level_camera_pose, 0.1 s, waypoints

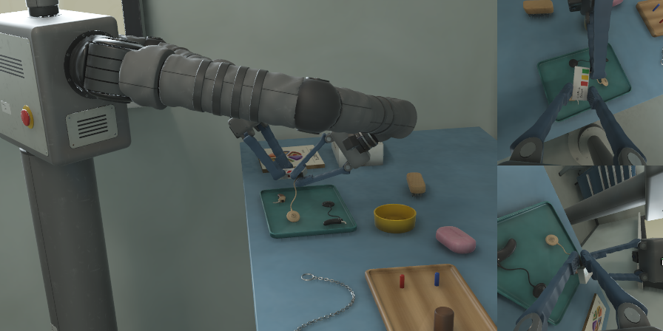R 82 551 1434, -84 54 9, -52 -83 21, 3. L 45 546 1484, 52 82 -24, -41 0 -91, 31. Camera 640, -2 34 94, 100 6 0
R520638609416554509448417521003 L511637621552582476459500409031

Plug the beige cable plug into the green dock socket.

R520641609416554509449417522002 L511640620550583475457499410000
